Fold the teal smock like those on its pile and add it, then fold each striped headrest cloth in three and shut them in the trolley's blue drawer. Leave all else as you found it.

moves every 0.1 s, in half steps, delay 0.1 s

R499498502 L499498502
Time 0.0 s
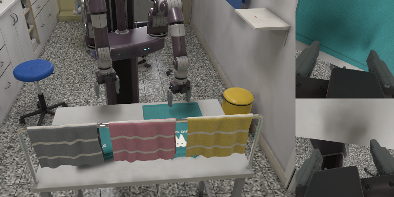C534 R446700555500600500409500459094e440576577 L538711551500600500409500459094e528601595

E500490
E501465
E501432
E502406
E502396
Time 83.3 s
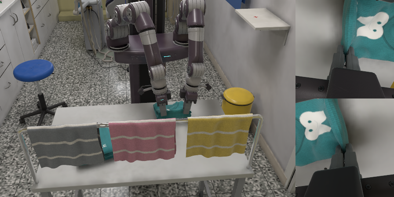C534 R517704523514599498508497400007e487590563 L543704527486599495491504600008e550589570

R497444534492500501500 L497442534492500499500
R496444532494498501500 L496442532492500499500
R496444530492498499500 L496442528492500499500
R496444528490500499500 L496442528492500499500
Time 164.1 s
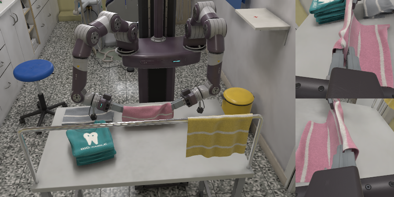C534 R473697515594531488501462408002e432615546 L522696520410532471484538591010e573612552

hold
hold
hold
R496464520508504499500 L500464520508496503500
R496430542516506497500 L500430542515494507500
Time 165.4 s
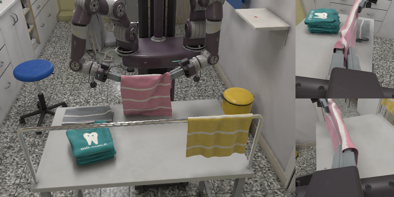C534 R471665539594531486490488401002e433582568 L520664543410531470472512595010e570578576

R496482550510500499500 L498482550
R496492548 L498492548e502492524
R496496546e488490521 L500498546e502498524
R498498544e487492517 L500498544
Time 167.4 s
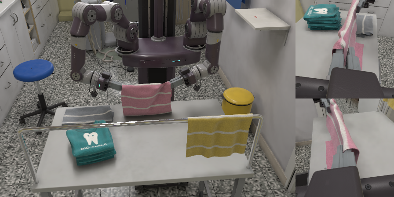C534 R472681529595530488494479402002e430599555 L521681533409530472477520595010e572597562

R504556450488498505500 L508556453489502493500
R504556452488498505500 L508556455489502493500
R503548460488498505500 L505550460489502493500
R501538468488498505500 L505540468488502495500
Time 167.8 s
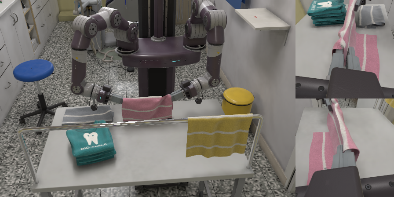C534 R473692520594531489498472404002e431611548 L522691524409531472480528594010e572608555

R500520482 L506522482
R501506494 L504506496496500498500
hold
hold
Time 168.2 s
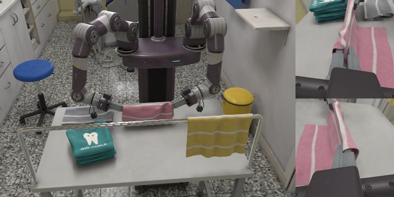C534 R473696516594532488499468405002e431614546 L522696521410532471482532593010e572611554

hold
hold
R500498502498500500500
hold
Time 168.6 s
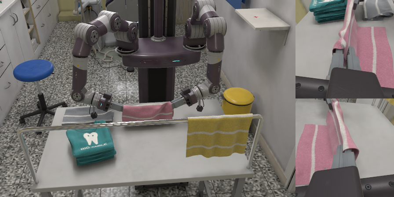C534 R473696516594532488499468405002e431614546 L522696521410532471482532593010e572611554

L502500502
R498502504488496503500 L502508502488504495500
R498508504473492506500 L504516504475508490500
R499512506467490507500 L503520508469510489500
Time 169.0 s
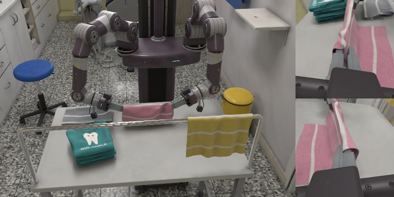C534 R473697517594532488502459409002e431615546 L522697521410532471486541590010e572612554

R499512510467490507500 L503522510469510489500
R499512516475492508500 L503520516477508490500
R498510524483494507500 L502514524485506491500
R497508532488496505500 L499510532489504493500
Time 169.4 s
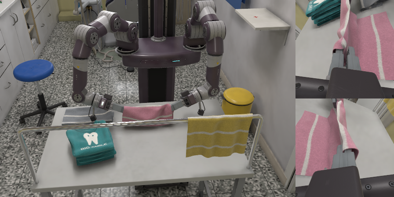C534 R473700519593534488509444418002e430616547 L522701523410533471494556583010e572615554

R495508538488496505500 L499508538491504493500
R497510540489496507500 L501508540491504491500
R497510540491496509500 L501510540491504489500
R497514538491496511500 L499512540493504489500
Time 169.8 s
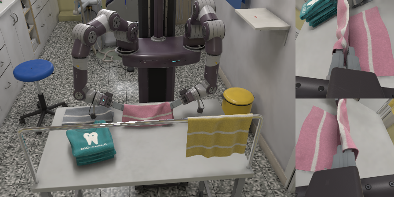C534 R472703527592537487514437423002e428615550 L521704532412537471501563578010e572615556

R497516536491496513500 L499512538493504487500
R497518532491496513500 L501514534493504487500
R496518528491496513500 L502514528493506485500
R498520524491496515500 L502516524493506485500
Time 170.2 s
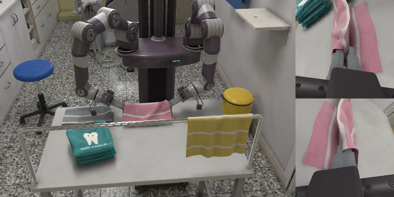C534 R472706533590543487521434428002e427614552 L520707538414543471508566575010e570614558

R498522522491496515500 L500516522493504485500
R496520518491494515500 L500518520493504485500
R497520516491494515500 L502518518493504485500
R499518514491496515500 L503518514493504485500
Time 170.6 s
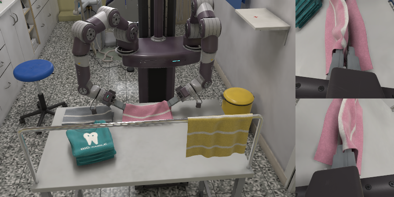C534 R471712537585551487531432434002e427614553 L520711542419551472518568571010e568613559

R499514512493496513500 L503516512493504485500
R497506508495496510500 L503510510497504490500
R498502504
L502498502500500498500
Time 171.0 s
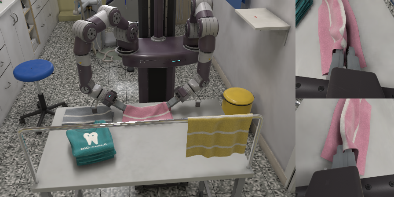C534 R471714539582556487537431438002e428613554 L520714543422556472525569568010e566613560

hold
hold
hold
R502494498500502502518 L502496498500500500515
R502492496 L500492496500500500510
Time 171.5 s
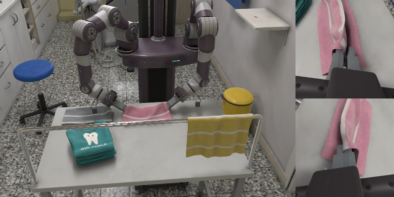C534 R471714539582556487537431438004e428613554 L520713543422556472525569568015e566613560

R502492496
R500496500 L502496502
R494496503 L508496503
R486496505 L516496505
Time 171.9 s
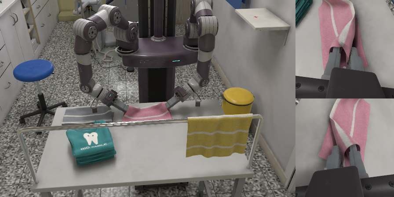C534 R471713538581556487537432437020e428612554 L520712543422556472525569568020e566612560

R476494504 L525496508
R468492503 L535494511
R464490503 L539490509
R462488503500500500506 L542486508500500500506
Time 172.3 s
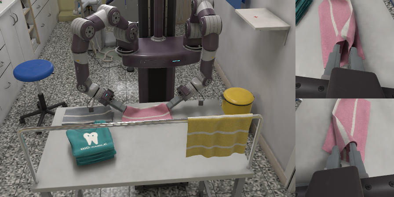C534 R465712538581557486537431437020e424611557 L526712544422556472525569568020e573610561

R460476499 L542476504
R462464495 L540466501
R478472498 L526474500
hold
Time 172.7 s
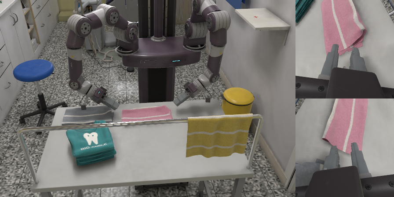C534 R456707538581557486537432437026e422607560 L534706545422556472525569568026e579605564

R500498500
L500498502
hold
hold
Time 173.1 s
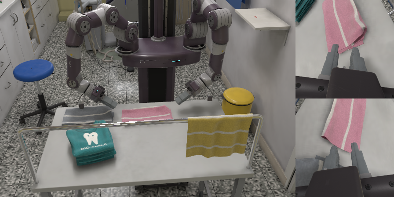C534 R456706537581557487537432437026e422607560 L535706545422556472525568568026e579605564

hold
hold
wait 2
R502500502 L500500500
R502500500
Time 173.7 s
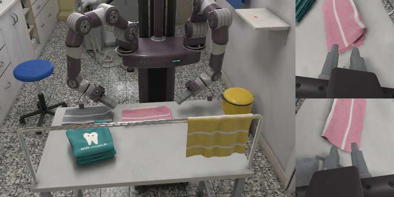C534 R456706538581557487537432437026e422607560 L535706545422556472525568568026e579605564

hold
hold
hold
R507472491507508493500 L509478487505488508500
R512446475515518483503 L519456471510478519503
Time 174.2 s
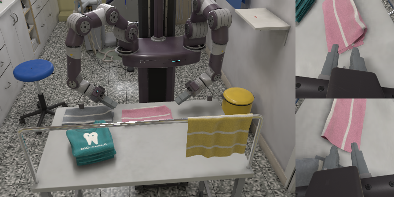C534 R456706537582556486536432437026e422606559 L535706544422556472524568569026e580604564

R517426463520522482500 L528440458512474523500
R522418458520522482500 L532434451512472523500
R524422452520522482500 L537436447514472521500
R528434450520522480500 L539444445512474521500
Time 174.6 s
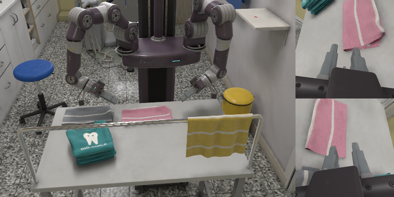C534 R461689527586547480515440421029e427597559 L542692533421546459496562578029e584598567

R531452448516520481500 L543454443510476521500
R535466445512516483503 L545462444506478521503
R543472439509514485500 L551468442504480518500
R549474438509514485504 L557470441504480518500
